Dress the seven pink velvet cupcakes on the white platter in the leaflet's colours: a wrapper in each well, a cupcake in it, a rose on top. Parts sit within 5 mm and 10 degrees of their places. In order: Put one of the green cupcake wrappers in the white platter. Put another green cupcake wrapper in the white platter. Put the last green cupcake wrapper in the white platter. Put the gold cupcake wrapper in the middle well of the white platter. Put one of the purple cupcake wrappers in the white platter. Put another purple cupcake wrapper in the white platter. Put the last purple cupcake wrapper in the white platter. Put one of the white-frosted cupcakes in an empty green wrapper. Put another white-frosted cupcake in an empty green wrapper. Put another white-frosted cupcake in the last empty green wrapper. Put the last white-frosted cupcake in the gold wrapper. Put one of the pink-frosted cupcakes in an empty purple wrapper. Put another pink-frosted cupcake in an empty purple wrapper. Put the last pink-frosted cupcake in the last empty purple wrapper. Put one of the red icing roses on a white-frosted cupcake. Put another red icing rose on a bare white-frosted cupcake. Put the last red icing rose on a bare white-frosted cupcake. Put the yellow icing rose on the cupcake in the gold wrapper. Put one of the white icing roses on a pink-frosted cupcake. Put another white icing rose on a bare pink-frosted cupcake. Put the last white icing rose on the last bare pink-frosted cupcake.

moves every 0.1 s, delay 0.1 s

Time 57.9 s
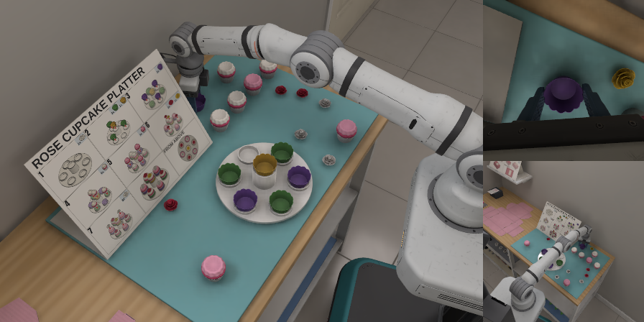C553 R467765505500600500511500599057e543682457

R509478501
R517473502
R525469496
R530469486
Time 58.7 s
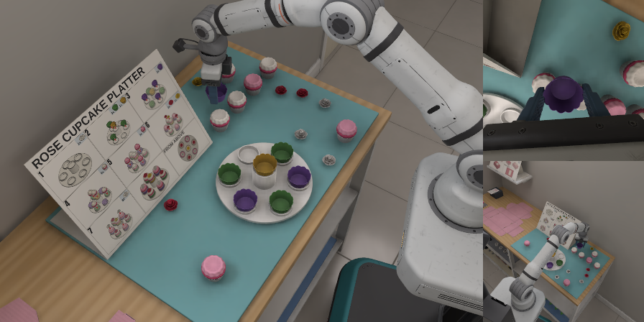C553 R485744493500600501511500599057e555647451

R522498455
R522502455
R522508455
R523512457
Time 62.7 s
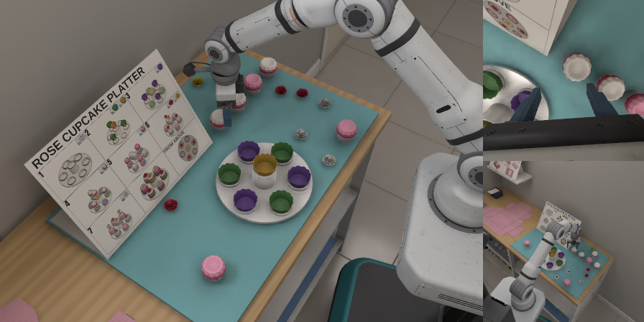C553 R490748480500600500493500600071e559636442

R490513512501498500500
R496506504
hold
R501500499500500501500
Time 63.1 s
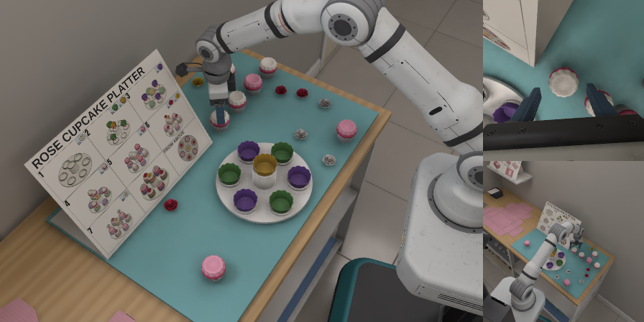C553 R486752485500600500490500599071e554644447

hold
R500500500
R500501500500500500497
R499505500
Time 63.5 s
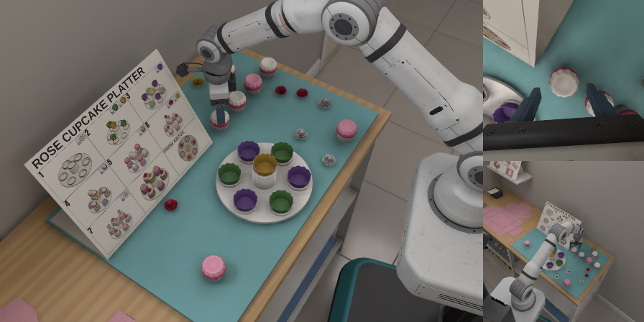C553 R486752485500600500490500599071e555643446

R499510500
R499514500500500500497
R499515500
R500513500500500500497
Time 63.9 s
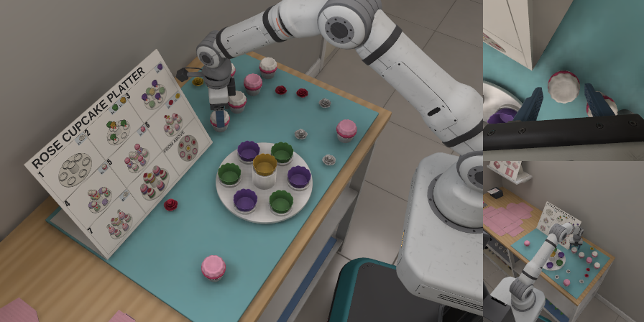C553 R486757485500600500490500599065e553646447

R500511500
R500507500500500500497
R500503500
R500501500500500500497
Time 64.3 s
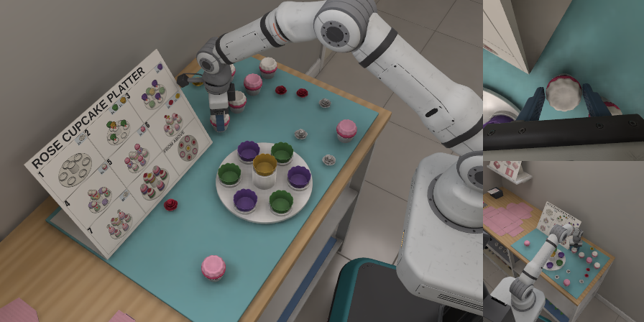C553 R486761485500600500490500599059e552649448

hold
R500500500500500500497
hold
hold
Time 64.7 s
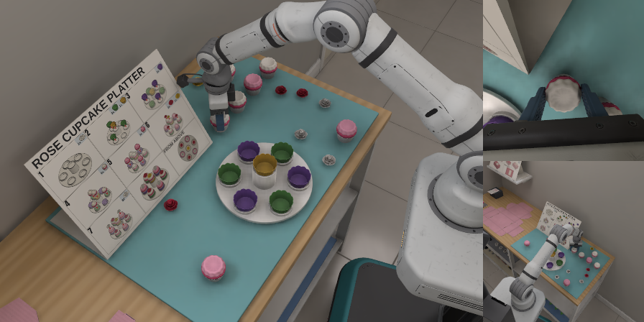C553 R486761485500600500490500599053e552649448

hold
R500499500500500500497
R500499500500500500496
R500499500500500500509
R501500500500500500497
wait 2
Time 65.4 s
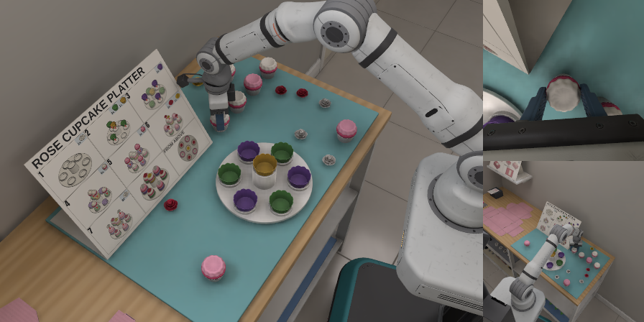C553 R486761485500600500490500599051e552649448

R500500500500500500496
R500500500500500500509
R500500499500500500497
R500500499500500500496
R500500500500500500509
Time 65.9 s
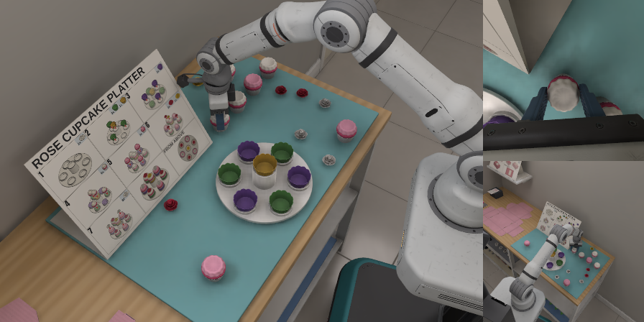C553 R486761485500600500490500599049e552649448

R500499500500500500509
hold
R500499500500500500497
R500500500500500500509
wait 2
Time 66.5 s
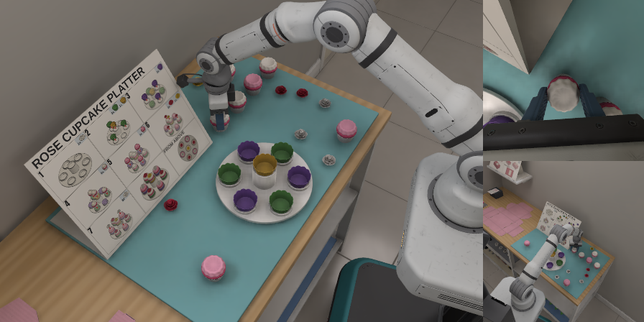C553 R486761485500600500490500599048e552649448

R500499500500500500497
R501499500500500500509
hold
R500500500
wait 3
R501492500
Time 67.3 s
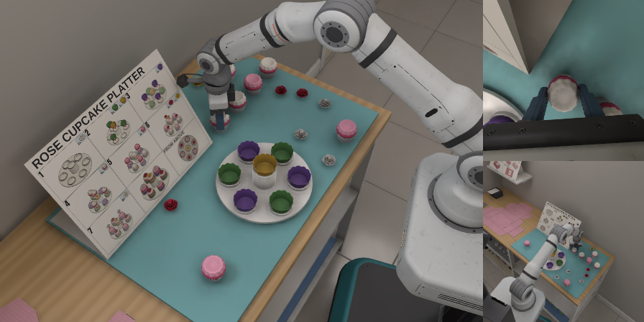C553 R486761485500600500490500599047e552649448

R502485499
R508477495
R515473489
R516470476
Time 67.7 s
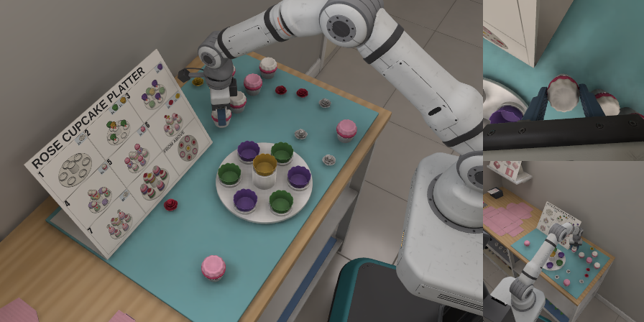C553 R488754484500600500490500599048e554645447

R513472464500500500500
R507477455
R502483451
R500491448
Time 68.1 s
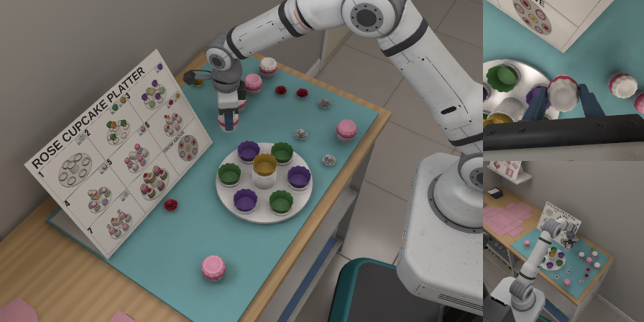C553 R493743467500600500490500600048e561631437

R500498448
R502505450
R504510455
R504512468
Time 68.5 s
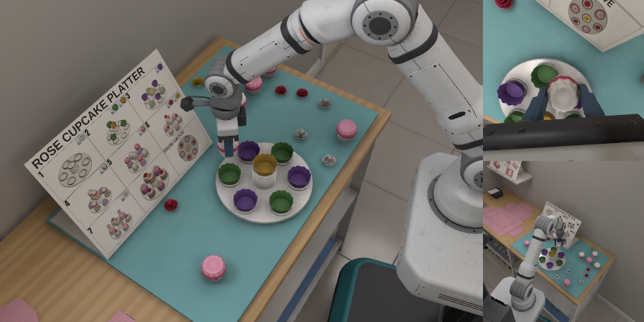C553 R493744445500600500490500600048e562626426

R503511482
R502507493
hold
hold
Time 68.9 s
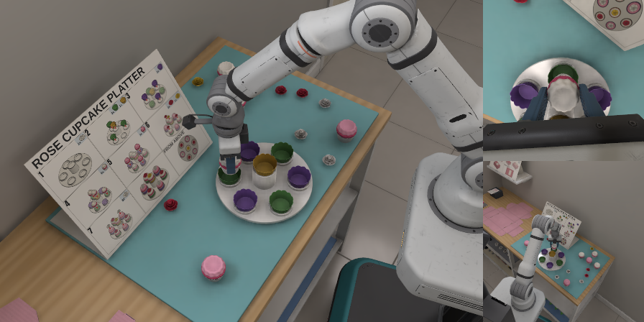C553 R494748438500600500490500600048e561626422

hold
R499506500
R498513499
R498517499
R499516500
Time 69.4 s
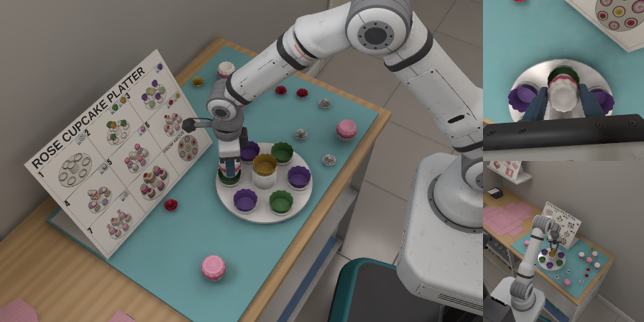C553 R494751438500600500490500600048e559628422

R500512500
R500509500
R500505500
R500502500500500501523
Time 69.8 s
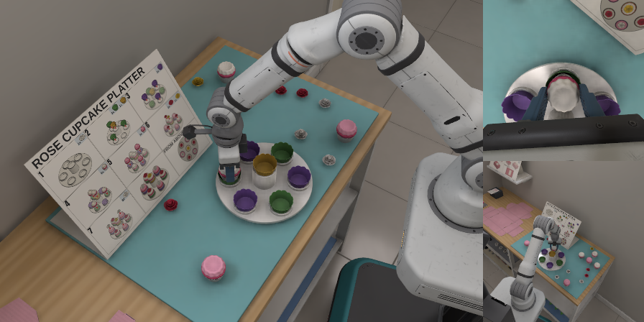C553 R494756438500600500490500600048e556631423

hold
R501500500500500500500
R500500500
hold
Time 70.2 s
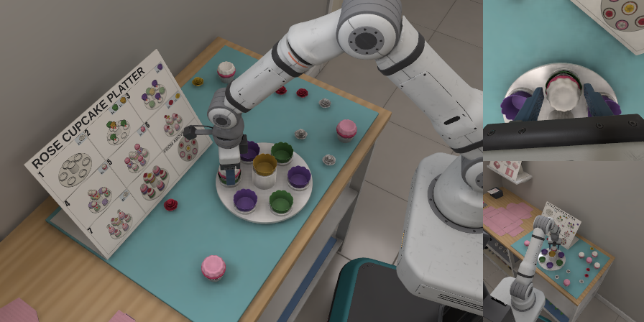C553 R494757438500600500490500600067e556631423

hold
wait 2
R500492500
R501485500
R501481503
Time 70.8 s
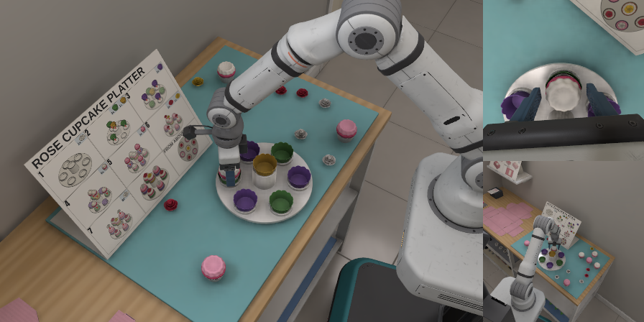C553 R493756438500600500490500600071e556630423

R502481508
R505482520
R508485533
R511488544
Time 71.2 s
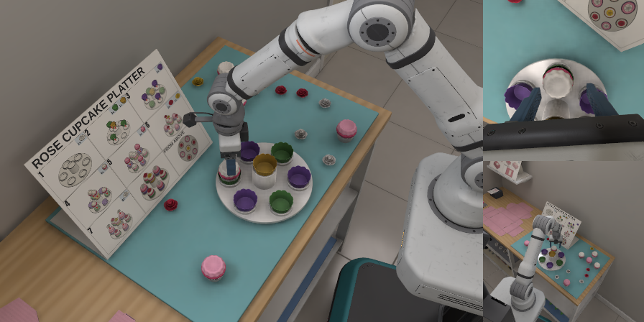C553 R495748442500600500490500600071e561626424

R511489549
R512491550
R512493551
R512494551
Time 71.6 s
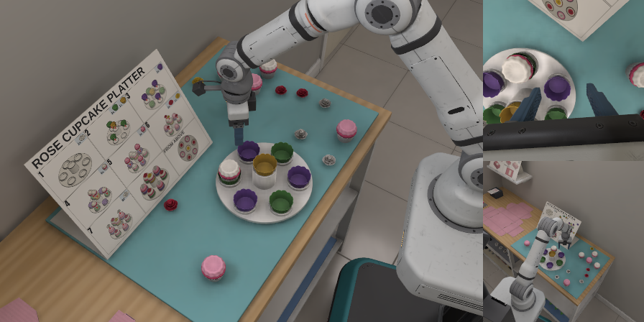C553 R499743463499600500490500599071e565625433

R512496551
R513498551
R513501551
R514503551
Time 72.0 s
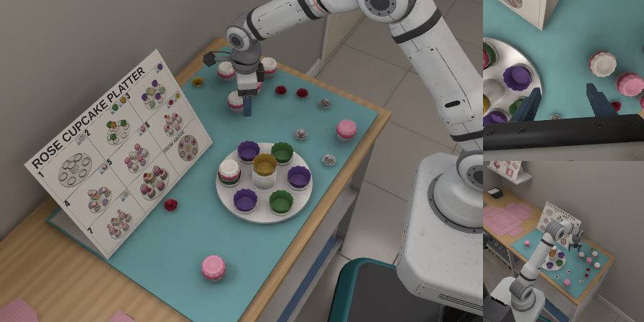C553 R504741485499600500490500599071e568628444

R515506550
R515507550
R515509549
R516511549
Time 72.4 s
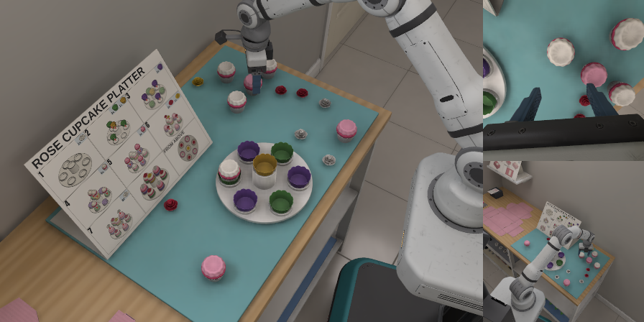C553 R511743507499600500490500599071e570634456

R517512548
R516513547
R515513543
R511511531
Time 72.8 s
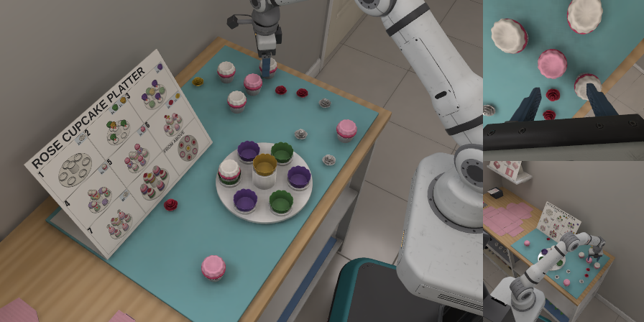C553 R517748528499600500490500599071e571644468

R507507518
R503503508
hold
hold
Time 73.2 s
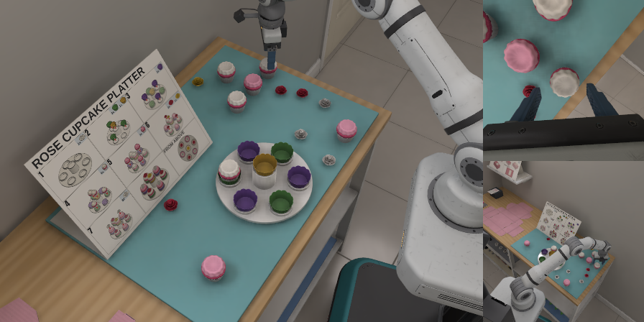C553 R521752538499600500490500599071e573650474

hold
hold
hold
R500505500500500499497
R499511500500500499496
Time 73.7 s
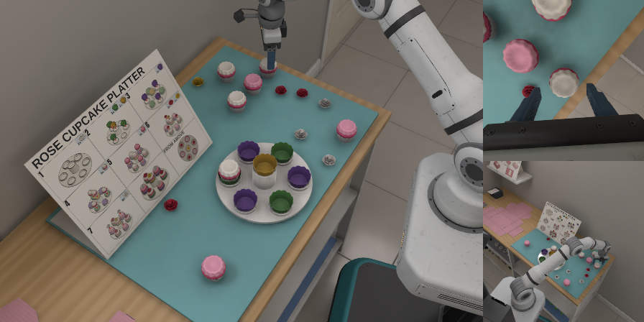C553 R521752538499600500490500599071e572650474

R499515500500500500500
R499515501500500501497
R500513500
R500510500500500500497
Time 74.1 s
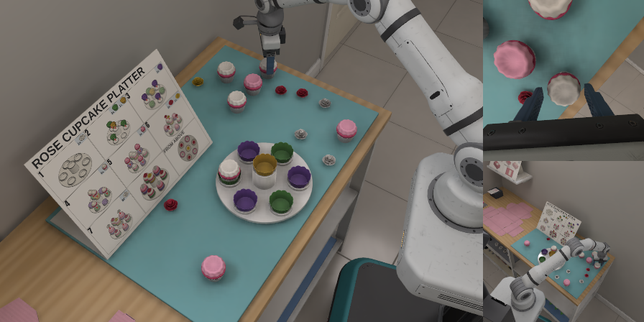C553 R520758538500600500490500599064e571653475

R500506500
R500503500500500500497
R500501500
R500500500500500500497
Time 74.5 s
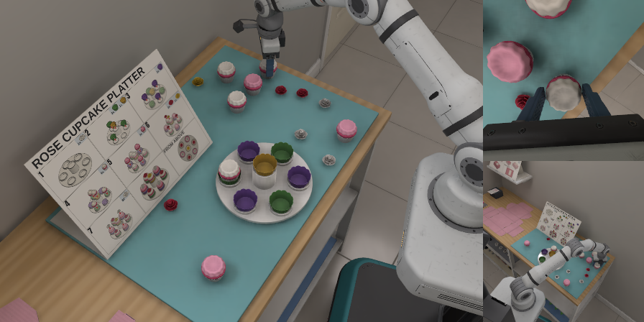C553 R520761538500600500490500599058e571655476

R500500500
R500500500500500500497
hold
hold
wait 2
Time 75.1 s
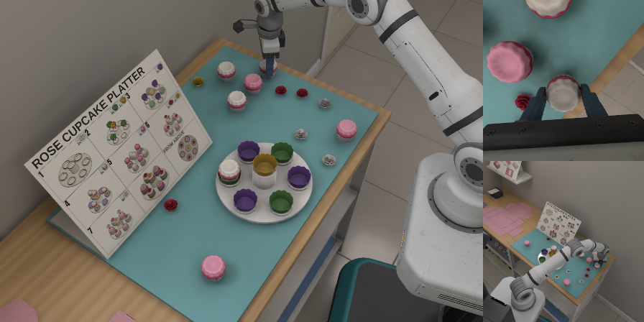C553 R520761538500600500490500599052e571655476

hold
hold
R500500500500500500497
R500500500500500500496
R500500500500500500509
R500500500500500500497
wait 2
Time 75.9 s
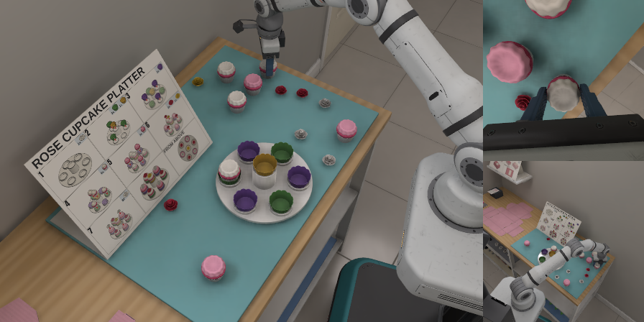C553 R520761538500600500490500599051e571655476

R501499500500500500496
R501499500500500500509
R500499500500500500497
R500500500500500500496
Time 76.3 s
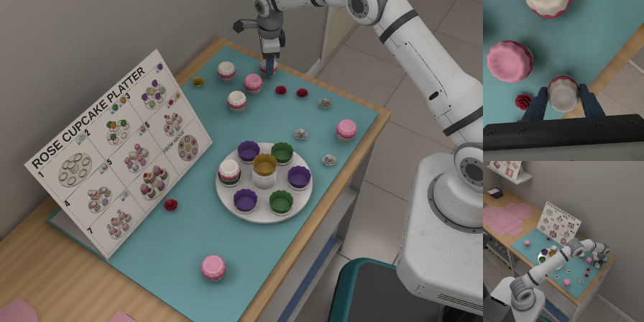C553 R520761538500600500490500599048e571655476

R500500500500500500509
R500500500500500500497
R500496500
R500489500
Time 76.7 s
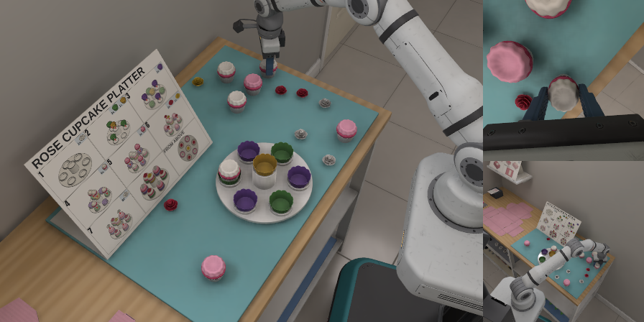C553 R520761538500600500490500599046e571655476

R503478496
R507468491
R511464481
R514468468
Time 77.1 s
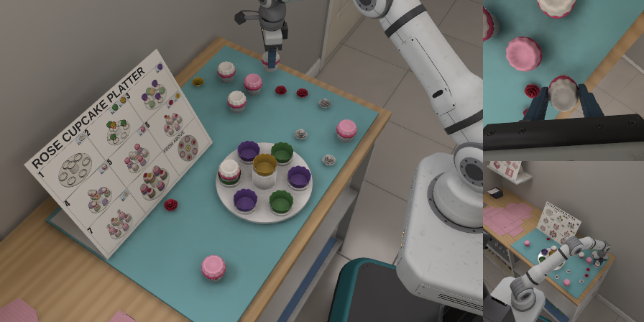C553 R522750536500600500490500599046e573649473

R513475458
R510481452
R506487449
R503492447
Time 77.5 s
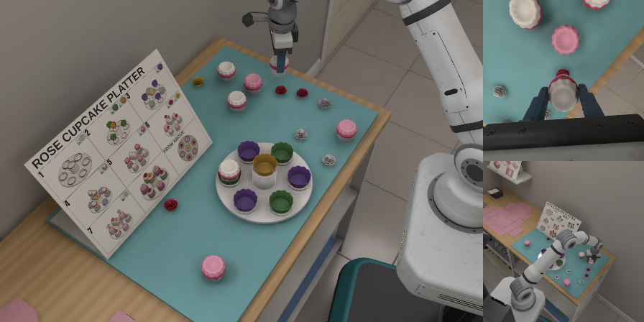C553 R527740517500600500490500599046e578632461

R502496447
R501499447
R500501447
R499503447
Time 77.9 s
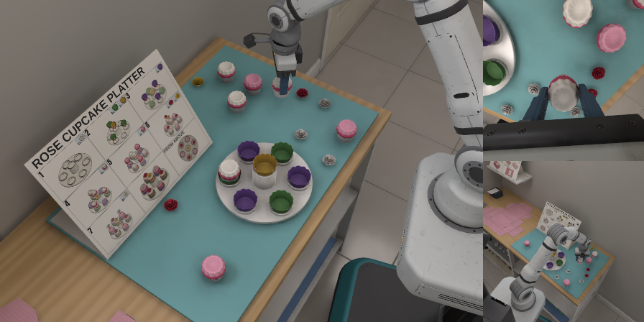C553 R528739494500600500490500599046e581621448

R500505447
R500508448
R500509449
R500511451
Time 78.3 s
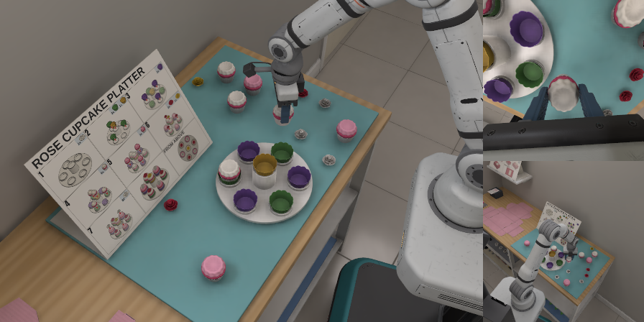C553 R528742471500600500490500600046e581616437

R500511460
R501510474
R501506487
R500503495
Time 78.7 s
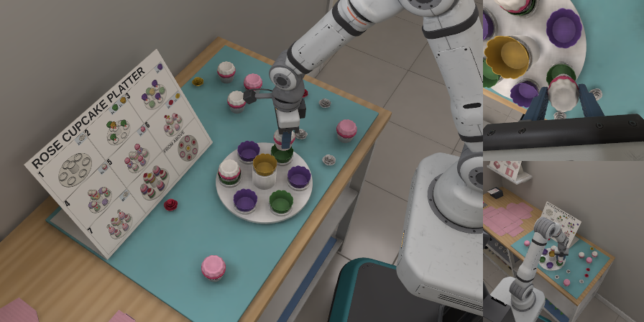C553 R528747456500600500490500600046e579615430

hold
hold
hold
R499506500
R498513501
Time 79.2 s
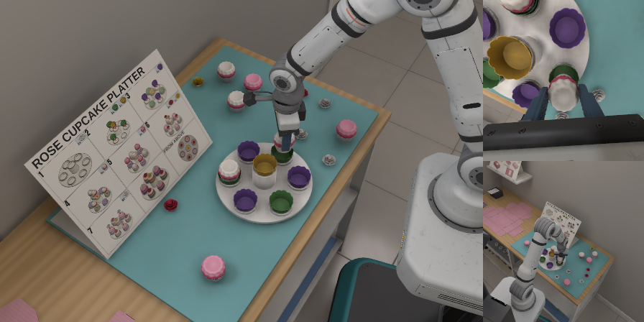C553 R528747456500600500490500600046e578615430

R498517501
R499517500
R500513500
R500509500
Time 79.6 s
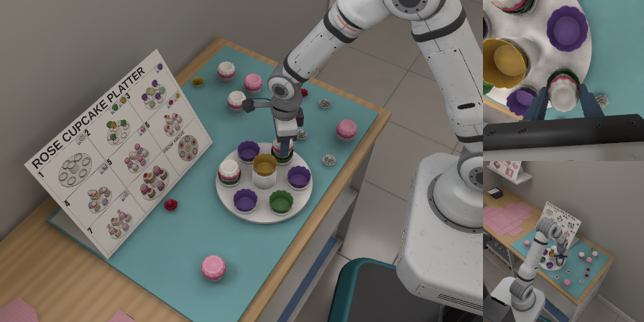C553 R527754456500600500490500600046e574619432

R500505500
R500502500501500501525
hold
R501499500500500500500
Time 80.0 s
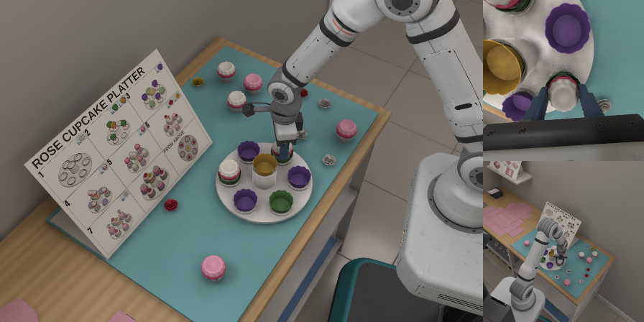C553 R527757456500600500490500600046e572620433

R500500500
R500500500
hold
hold
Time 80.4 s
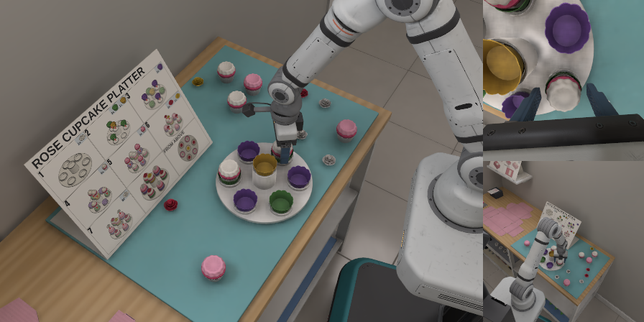C553 R527757456500600500490500600071e572620433

hold
R500492500
R500483500
R499479503
R497480510
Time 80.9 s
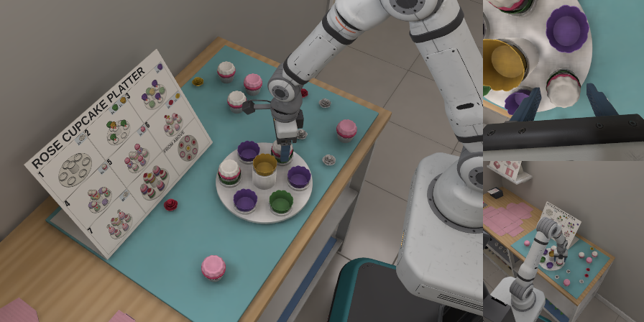C553 R527753456500600500490500600071e574618432

R491482524500501500500
R485484537500502500500
R481487546500503500500
R479489550500503500500
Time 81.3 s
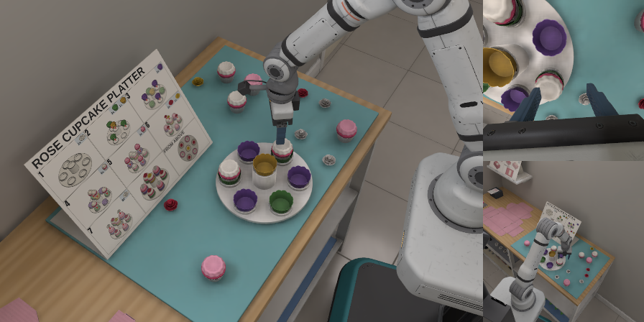C553 R524745465500600500492500600071e577617434

R477492550500504500500
R476495550500505500500
R475499550501505500500
R474502550501505500500
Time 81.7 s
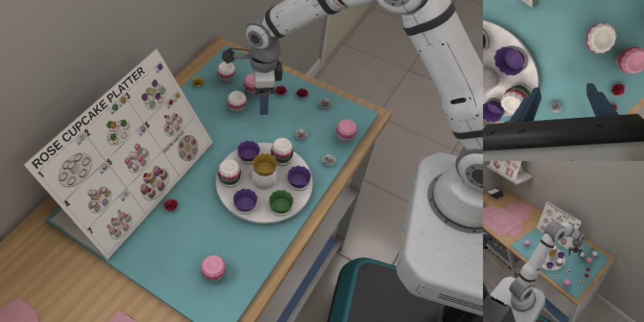C553 R514741487500600499497501600071e573625445

R474505549501505500500
R474508549500505500500
R474512548500505500500
R475514548501504500500
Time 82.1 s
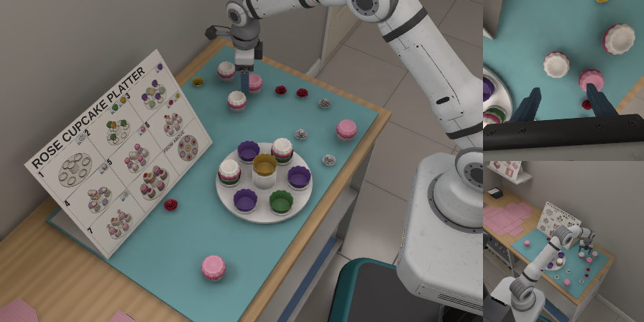C553 R502743508500600499505501600071e565640457

R476515546501503501500
R479516543501503501500
R485514533
R490511520501501500500
